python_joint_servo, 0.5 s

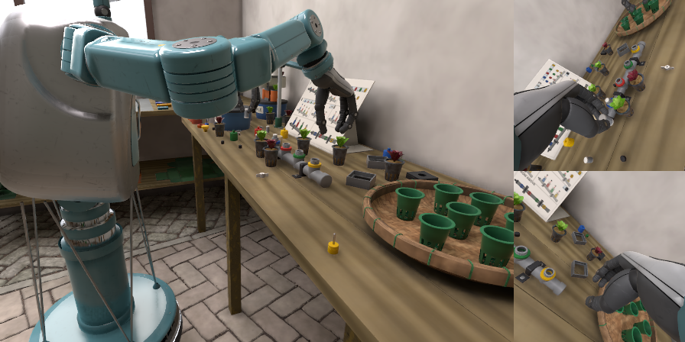R joints 89 64 -62 105 -115 76 -142, 590 -341 933, 0 0 -100, 100 0 0, 30, tips 15 24 125, 24 69 125, 6 69 125. L joints 73 26 -46 116 50 -98 34, 526 75 920, -1 0 -100, -86 51 1, 8, tips 15 -36 124, 24 -58 125, 7 -59 125. Torso joints 186. Base. Camera 172 -926 1078, 35 87 -34, 93 -36 1
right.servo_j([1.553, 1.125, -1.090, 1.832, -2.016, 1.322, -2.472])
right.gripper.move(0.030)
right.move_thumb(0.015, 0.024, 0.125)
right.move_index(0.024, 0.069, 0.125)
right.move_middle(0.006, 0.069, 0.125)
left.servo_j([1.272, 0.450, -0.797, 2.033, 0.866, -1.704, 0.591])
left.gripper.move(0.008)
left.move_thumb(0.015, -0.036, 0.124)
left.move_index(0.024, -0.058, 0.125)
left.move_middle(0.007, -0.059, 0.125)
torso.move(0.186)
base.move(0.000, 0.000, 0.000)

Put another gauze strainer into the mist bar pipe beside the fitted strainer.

right.servo_j([1.551, 1.125, -1.090, 1.823, -2.013, 1.316, -2.478])
right.move_middle(0.006, 0.068, 0.125)
left.servo_j([1.272, 0.447, -0.799, 2.028, 0.864, -1.700, 0.589])
left.gripper.move(0.000)
left.move_thumb(0.016, -0.043, 0.122)
left.move_index(0.023, -0.054, 0.124)
left.move_middle(0.006, -0.056, 0.124)
base.move(0.015, -0.022, 0.000)
